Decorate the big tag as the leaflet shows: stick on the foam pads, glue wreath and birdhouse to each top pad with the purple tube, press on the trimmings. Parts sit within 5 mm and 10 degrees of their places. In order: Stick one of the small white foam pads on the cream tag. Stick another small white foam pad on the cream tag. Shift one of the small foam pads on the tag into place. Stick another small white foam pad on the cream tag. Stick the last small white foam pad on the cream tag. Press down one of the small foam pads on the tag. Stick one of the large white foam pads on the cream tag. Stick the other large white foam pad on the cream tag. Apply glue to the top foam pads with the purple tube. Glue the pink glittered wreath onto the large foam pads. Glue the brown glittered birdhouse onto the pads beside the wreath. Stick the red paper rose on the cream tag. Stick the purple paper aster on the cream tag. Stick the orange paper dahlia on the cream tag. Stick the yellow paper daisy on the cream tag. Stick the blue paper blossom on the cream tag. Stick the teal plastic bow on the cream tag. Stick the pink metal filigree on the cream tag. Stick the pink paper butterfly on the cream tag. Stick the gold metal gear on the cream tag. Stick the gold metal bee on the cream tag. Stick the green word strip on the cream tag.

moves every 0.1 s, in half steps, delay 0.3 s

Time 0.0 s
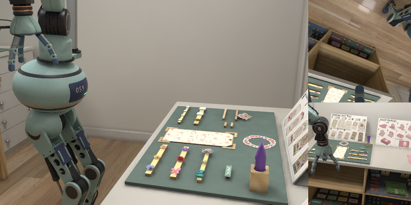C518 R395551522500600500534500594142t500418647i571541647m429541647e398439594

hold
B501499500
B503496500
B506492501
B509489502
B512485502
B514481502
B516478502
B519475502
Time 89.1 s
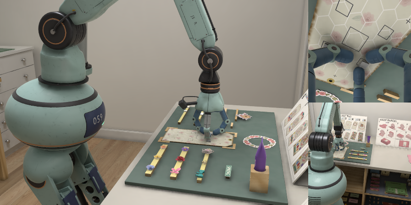C518 R540610502500600500527500596022t500481633i516509632m482509633e499471511

Rm500500501
hold
Rm498500501
hold
R502500504
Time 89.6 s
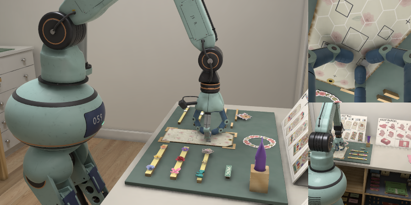C518 R540610502500600500527500596020t500481633i516509632m485509633e499472511

R503498510
R503500512
R503500510
R503500506
hold
hold
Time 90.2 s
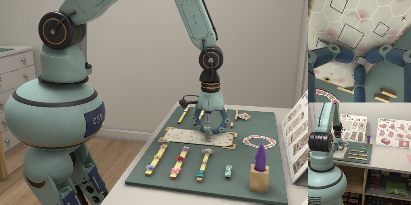C518 R541610504500600500527500596021t500482633i516509632m484509633e500472513

Rt500505500i496498500m504497500
Ri496497500
Rt500505500i496497500m505497500
Rt500504500i496497500m505497500
Rt500504500i496498500m505497500
Rt500502500i498499500m503499500
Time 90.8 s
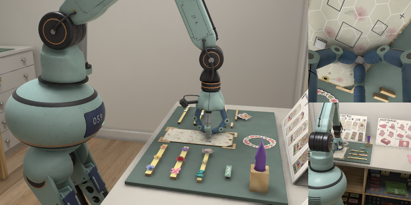C518 R541610504500600500527500596010t500487633i512507633m488506633e500472513

Rt500502498i497498497m503498497
Rm504498496
hold
hold
hold
hold
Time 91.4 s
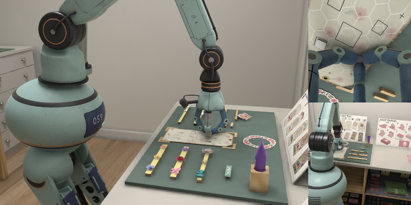C518 R541610504500600500527500596009t500488633i511506633m489506633e500472513

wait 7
R502498498
R504498498
R506498495
R505500493
R504502496
hold
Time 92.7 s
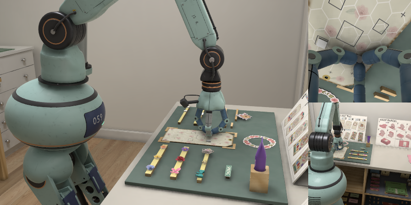C518 R542610504500600500527500596009t500488633i511506633m489506633e500472513

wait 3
Rt500501499i498499499m502499499
Rt500501500i499500500m501500500
Rt500498500i502501500m498501500
Rt500496500i504502500m496502500
Ri503502500
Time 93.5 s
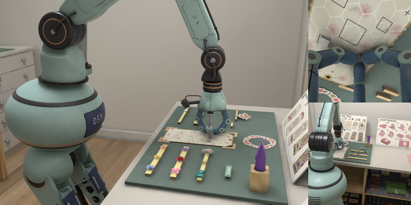C518 R542610503500600500527500596009t500488633i511506633m489506633e500472512

hold
hold
hold
hold
hold
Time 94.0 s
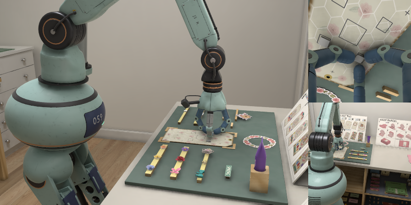C518 R542610503500600500527500596017t500484633i515508633m485508633e500472512

R500498500
R500494500
R500492502
R500492504
hold
R500498500
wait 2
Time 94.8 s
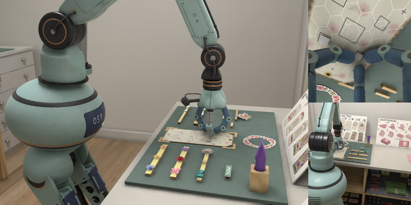C518 R542609504500600500527500596017t500484633i515508633m485508633e499471513

hold
R501500506t500506500i495497500m505497500
R501502508
R501502506i495497499m506497499
R500504502t500505500i495497499m506497499
R500506500t500505500i495498500m505497500
R500508500t500505500i496498500m505498500
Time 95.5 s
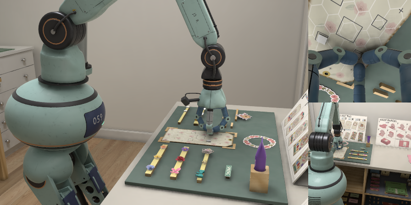C518 R543609505500600500527500596005t500490633i510505633m491505633e499471513

R500510500t500501499i499499499m502499499
R500514500t500504497i495497496m505497496
Rt500507496i492495494m509495494
Rt500508496i490494493m511494493
hold
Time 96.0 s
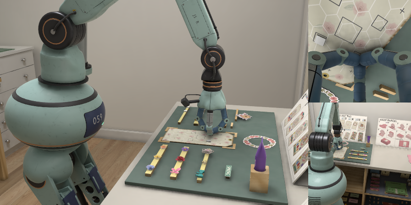C518 R543610505500600500527500596000t500493632i507504632m493504632e500472513

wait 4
R498504500t500505497i491495494m508495494
R498496500t500497499i499500497m501500497
R500492500t500489501i507504500m493505500
R500490502t500487501i510506500m490506500
R497486510
R492480523t500496500i505503501
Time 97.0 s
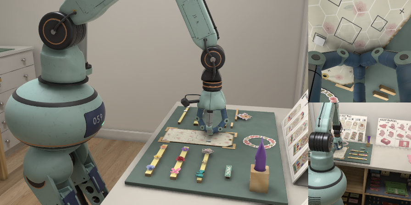C518 R542609505500600500527500596003t500490631i508505631m492504631e500471513

R485478548
R477480571
R472484585
R471486591
R471490593
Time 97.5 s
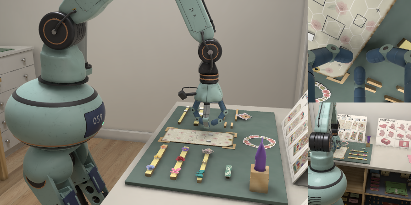C518 R539604515500600500527500596022t500481632i517510632m484509632e496466519

R471494593
R469496594
R469498594
R472504587
R475508575
